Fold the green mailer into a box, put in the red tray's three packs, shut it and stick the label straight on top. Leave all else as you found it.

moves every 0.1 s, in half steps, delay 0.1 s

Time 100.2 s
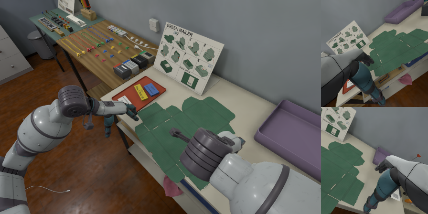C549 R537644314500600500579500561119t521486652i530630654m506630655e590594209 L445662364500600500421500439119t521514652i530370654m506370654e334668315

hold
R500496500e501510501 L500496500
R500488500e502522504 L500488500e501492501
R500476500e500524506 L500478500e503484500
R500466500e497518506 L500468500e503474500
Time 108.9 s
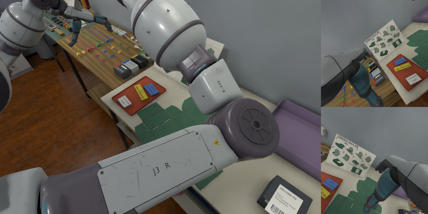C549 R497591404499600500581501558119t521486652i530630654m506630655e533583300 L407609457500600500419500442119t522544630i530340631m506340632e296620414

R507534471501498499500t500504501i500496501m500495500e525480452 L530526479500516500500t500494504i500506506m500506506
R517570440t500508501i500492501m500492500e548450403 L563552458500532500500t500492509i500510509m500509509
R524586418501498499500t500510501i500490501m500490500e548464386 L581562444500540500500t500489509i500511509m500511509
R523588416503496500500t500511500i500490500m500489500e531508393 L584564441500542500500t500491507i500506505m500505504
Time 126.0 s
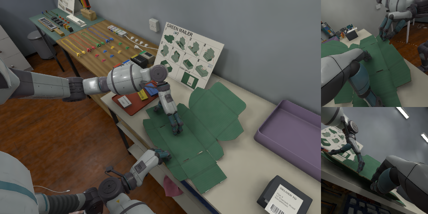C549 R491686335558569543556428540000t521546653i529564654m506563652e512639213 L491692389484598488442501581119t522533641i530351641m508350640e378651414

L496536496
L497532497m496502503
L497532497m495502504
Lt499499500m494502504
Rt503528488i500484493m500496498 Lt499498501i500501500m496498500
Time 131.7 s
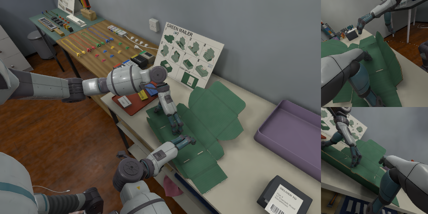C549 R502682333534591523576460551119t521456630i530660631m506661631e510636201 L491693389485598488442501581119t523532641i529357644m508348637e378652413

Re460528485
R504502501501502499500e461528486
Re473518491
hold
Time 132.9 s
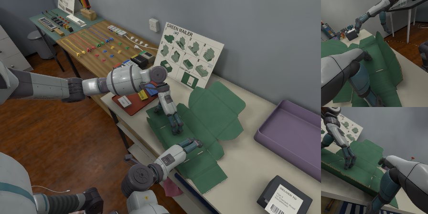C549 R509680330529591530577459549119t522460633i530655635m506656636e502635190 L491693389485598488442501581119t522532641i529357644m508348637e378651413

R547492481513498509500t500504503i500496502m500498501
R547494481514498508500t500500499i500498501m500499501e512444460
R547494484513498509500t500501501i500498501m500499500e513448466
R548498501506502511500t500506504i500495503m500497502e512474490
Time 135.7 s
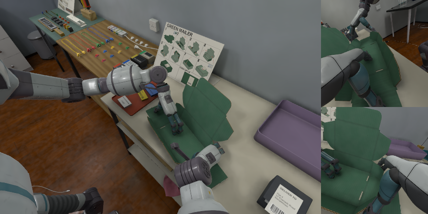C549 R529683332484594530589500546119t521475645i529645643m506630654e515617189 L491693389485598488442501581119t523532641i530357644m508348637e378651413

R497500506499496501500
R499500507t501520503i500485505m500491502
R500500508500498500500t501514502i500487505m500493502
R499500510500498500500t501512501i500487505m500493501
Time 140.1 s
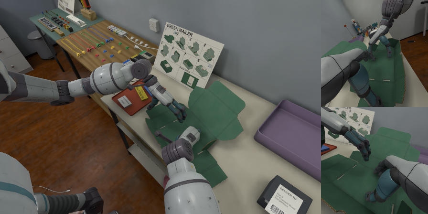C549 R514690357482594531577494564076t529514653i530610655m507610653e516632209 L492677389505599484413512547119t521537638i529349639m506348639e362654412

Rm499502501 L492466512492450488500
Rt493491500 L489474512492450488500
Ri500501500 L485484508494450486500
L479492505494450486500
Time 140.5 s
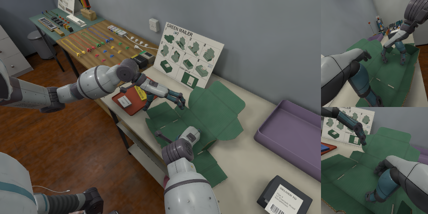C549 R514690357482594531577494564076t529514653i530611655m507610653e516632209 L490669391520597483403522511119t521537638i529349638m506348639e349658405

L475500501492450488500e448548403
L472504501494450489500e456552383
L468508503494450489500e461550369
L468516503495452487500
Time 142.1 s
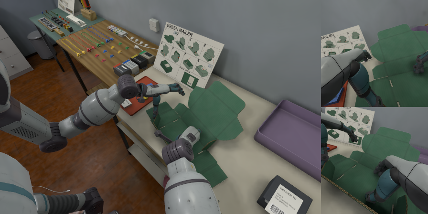C549 R514690357482594530577494564077t529513653i530611655m507610653e516632209 L499678404535593488423521440119t521538638i529349638m506347639e357678363

L507528504480500522500t501498501
L506528503480502522500
L506528503480502522500
L503524500481502521500t501498502i500502502m500502502
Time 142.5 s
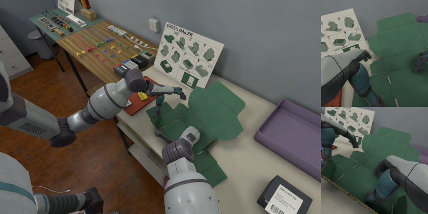C549 R514690357482594530577494564077t529514653i530611655m507610653e516632209 L499684404519594473421499439119t521537638i529349638m506347639e367677368

L498512490491506510500t500494503i500505504m500506504
L492498482501510499500t500491506i500509507m500509507
L485490481507510490500t500489507i501510508m500510508
L484486485509506487500i501504503m500511508
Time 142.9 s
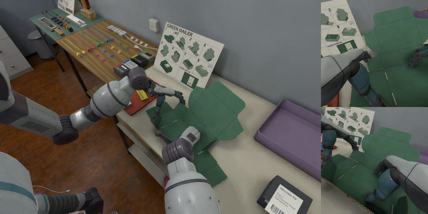C549 R514690357482594530577494564077t529513653i530611655m507610653e517632209 L498685401513594468418492443119t521530642i529353643m506354645e370676371

L482490484507504490500i501499498m500511507
L485494484503504494500t501497501m500512506
L485496486501504499500t501496502m500511504
L485496486500504500500t501494504m500511502
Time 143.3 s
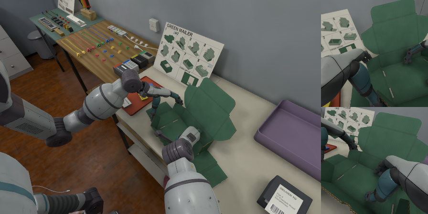C549 R514690357482594530577494564077t529513653i530611655m507610653e517632209 L494682398518594471416500446119t521523647i530353642m506368653e362677369

L487498488500504500500t501498502m500499500
L493500490500504500500t501493501i500508504m500499500
L500500492t501481503i499515506m500505501
L504500493499502501500t501471504i500521508m500511501
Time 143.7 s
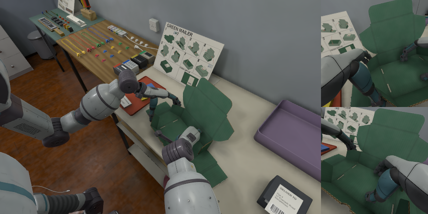C549 R514690357482594530577494564077t528513653i530611655m507610653e516632209 L491681396518594471414501448119t521517650i529355643m506371654e359677368

L505498494i500516505
L507498495500502500500t501480502i500515505m500510500
L507500495500502500500t501486501i500512504m500508500
L505500494500502500500t501489501i500511505m500507500
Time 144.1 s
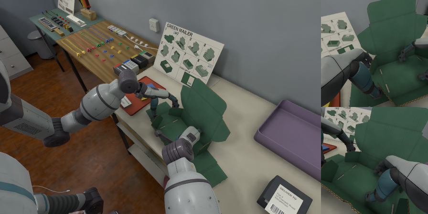C549 R514690357482594530577494564077t529513653i530611655m507610653e516632209 L492681394518594471414500449090t521489654i529374650m506384655e359677368

L507502493t502478498i501526505m500522497
L507502493t501496501i501516504m500500499
L507502493499502501500t500508501i501506502m500492500
L509502490t500520501i501493500m500484501
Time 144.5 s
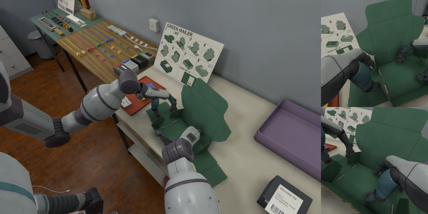C549 R514690357482594530577494564077t529513653i530611655m507610653e517632209 L492680393517594471413500450060t521475654i529394656m506395654e360677368

L517504475t500518500i501491500m500491500
L524504459t501513500i500493500m500495500
L529506451t501509499i500495499
L532510451t502507499i500497499m500498500
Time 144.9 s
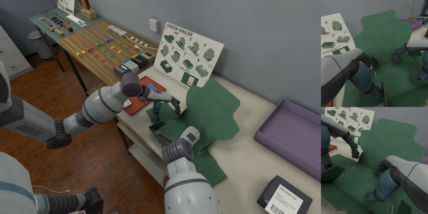C549 R514690357482594530577494564077t528513653i530611655m507610653e516632209 L496680387517594470413500450093t519496655i529384656m506382655e363678366

L531518455t502505499m500498500e510504493
L527522459i501498500e499498513
L515516475t501504500i501498500m500498500e496498513
L507506493t501505500i501496500m500497500
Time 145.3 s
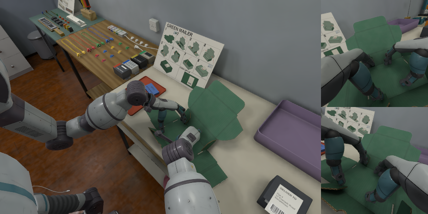C549 R514690357482594530577494564077t529513653i530611655m507610653e517632209 L501684377517594470413500451100t521501654i530381655m506380655e365678365

Lt501506500i500496500m500497500
Li500496500
Lt500503499i500497499
L501498501t500502499m500499500
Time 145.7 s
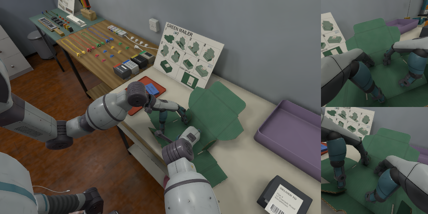C549 R514690357482594530577494564077t529513653i530611655m507610653e517632209 L502684377517594470413500450110t522507654i530377655m506377655e365678365

L500470506t499500500i500501500m500501500
L499438510t500494501i500504501m500502500
L499424510
L499428507t500501500i500499500m500499500
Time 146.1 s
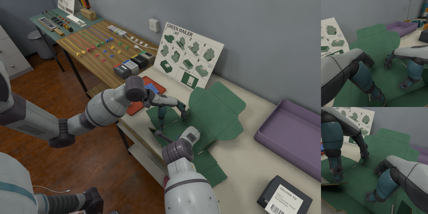C549 R514690357482594530577494564077t529513653i530611655m507610653e517632209 L501675378517594470413500450106t521504654i530379655m506378655e368678367

L499456504t500505499
hold
hold
hold
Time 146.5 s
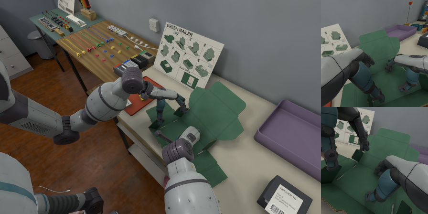C549 R514690357482594530577494564077t529513653i530611655m507610653e517632209 L500666378517594470413500450110t521507654i530377655m506377655e372676370

hold
hold
L506504503
hold
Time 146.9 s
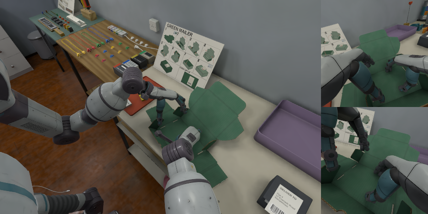C549 R514690357482594530577494564077t529513653i530611655m507610653e517632209 L500667378517594470413500451110t521508653i530377655m506377655e372676370

L504504501
hold
hold
R497496506492510500500 L493484499508516497500
R498462514485514502500t493490500i500501500m498503501e517500546 L483464498517532494500t500497501i500501500m500501500
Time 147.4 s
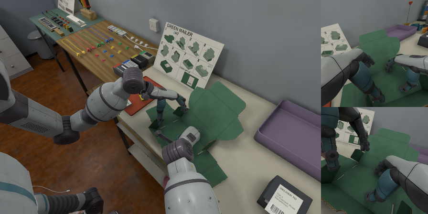C549 R514690357482594530577495563078t527512654i530611655m508611653e517632209 L501666378517594471412500452110t521508653i530377655m506377655e372676371

R505454524487492499500t497494500i500502500m499502501 L477452498518536492500t500499500i500500499m500500499
R512470522493464496500t499495500i500503500m500503500 L476452497518538492500t500497500i500501500m500501500
R519490518497450494500i500503500 L474456493518538492500t500495501i500503501m500502500
R525494517498444493500 L476458491518538492500t500502499i500499500m500499500
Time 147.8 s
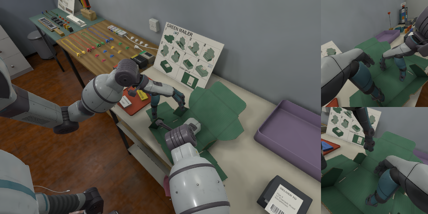C549 R515683361481596520569499573092t522502653i530614655m506614655e522628216 L495657378515597481403511479107t521505654i530378655m506377654e368672382

R526498519497442494500 L478466488517538494500m500499500
R528500520498444496500 L480476484517538494500t500504499
R526498519500444494500 L484484482521534492500
R526496519500444494500 L488492481525532490500
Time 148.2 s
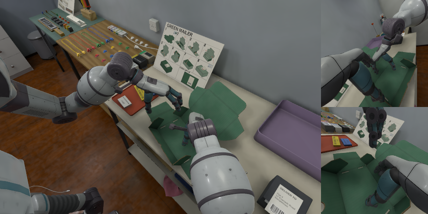C549 R521682365479597509532498595094t521501653i530615655m506615654e530617221 L491650375517598491402517508110t521507653i530377655m506377654e365666394

R526496519498444496500 L489498476526530489500
R525498520498444496500 L491502478528530488500
R524498522500444494500 L491504478528530488500
R522500520500444494500 L491506478528528488500
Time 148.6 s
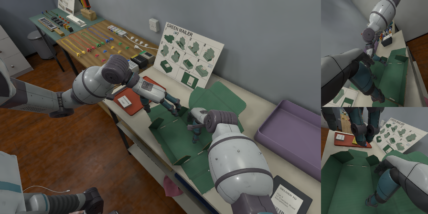C549 R526681369482598500490498599094t521501653i530615655m506615654e536609231 L489649371525597508408521534110t521508653i530377655m506377654e361663400

R523500519497444494500 L492510476526528489500e476492511
R522500517497448497500 L492510473526528489500
R523506516498466509500 L492512473528528488500
R523516513495488520500 L490514475528530488500
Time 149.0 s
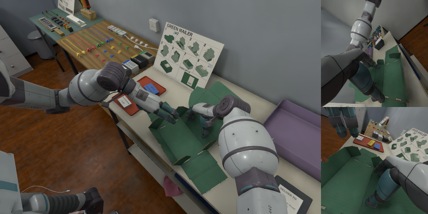C549 R531681373485599493453499588094t521501653i530615655m506615654e537609245 L488650367537591522420519557110t521507653i530377655m506377654e356660403

R522520509494498524500 L490512475528530488500
R520518510492500523500e494512548 L493512475526528489500
R516522509490500520500 L492514476526528489500
R516522509489500517500 L493512478525528488500
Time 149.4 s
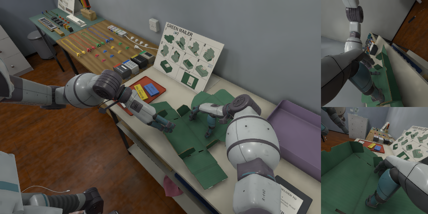C549 R535685375468594488451494587094t521501653i530615655m506615654e536613255 L487653361550581531436511576110t521507653i530377655m506377654e352657407

R514524508489498517500 L494508486515518492500
R512526508489498515500
R507530504492500509500
R503530500
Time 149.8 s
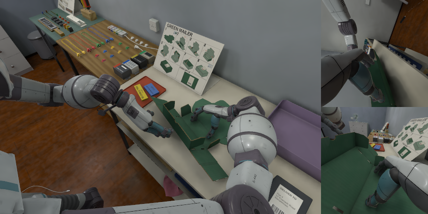C549 R537689376457588481451494587094t522500653i530615655m507614654e533616267 L486653359557575533445505583110t521507653i530377655m506377654e349654410

R500532497m498501501
Rt497501500
hold
Rt495502500m496502502
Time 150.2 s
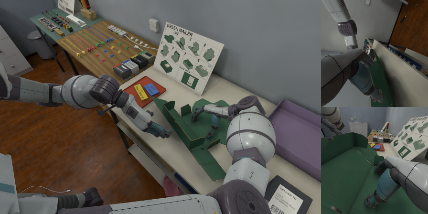C549 R538689376456588481450494587094t524500653i530615655m509614653e532616270 L486654359557575533445506583110t521507653i530377655m506377654e349654409

hold
Rt494502500m495502502
Rt493502500m495503502 L504498504
Rm494503502
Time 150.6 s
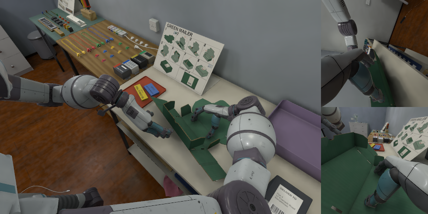C549 R538689376456588481450494587094t524500653i530615655m509614654e532617270 L486653359557575533445506583110t521507653i530377655m506377654e349654410

Rt493503500m494503502
Rt492503500m493503502
Rt492503499
Rm492504501
Rt492504499 L512506508504502496500
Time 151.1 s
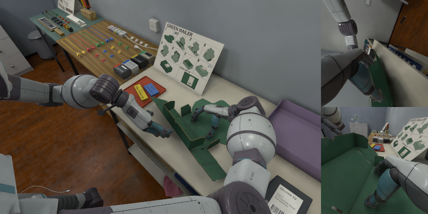C549 R537689376456588482450493587094t523500653i530615655m507614654e532617270 L486653359557575533445506583110t521507653i530377655m506377654e349654410

L525516515514506488500
Rt492504500 L533524520519508482500
Rt492504500 L535526524522508479500
Rt491504500 L539516525514508488500
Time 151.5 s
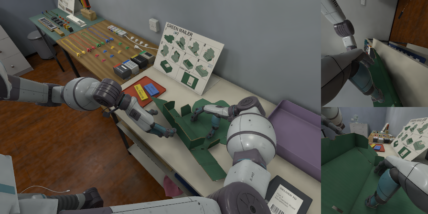C549 R537689376456588482450493586095t522500653i530615655m506615654e532617269 L491656362566565538449502586110t521507653i530377655m506377654e348654410

Rm493504501 L548498528500504506500
Rt491505500 L554484530488500519500
Rm493505502 L552482529484500526500e588482529
L548482528484500529500
